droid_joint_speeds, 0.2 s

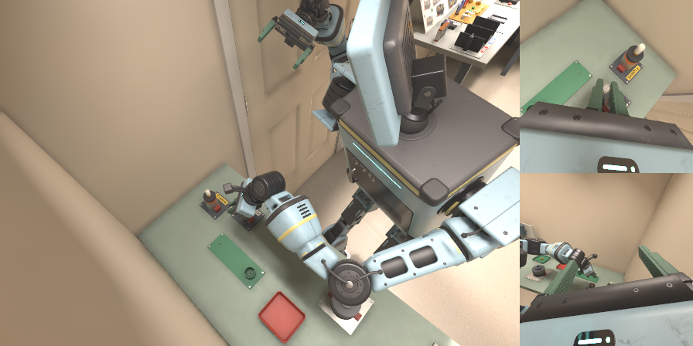R joints 132 137 -46 141 -33 53 -35, 192 -366 1364, 89 46 -7, 44 -79 44, 110. L joints 89 -8 -77 85 -140 77 47, 484 -210 997, 47 -41 -79, -66 -76 0, 13. Torso joints 466. Camera 579 267 1841, -23 -53 -82, -86 50 -8

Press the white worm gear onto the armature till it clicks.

[0.00, 0.00, 0.00, 0.00, 0.00, 0.00, 0.00, 0.00, -0.02, -0.12, -0.06, 0.28, -0.10, 0.27, 0.31, 1.00, 0.000]
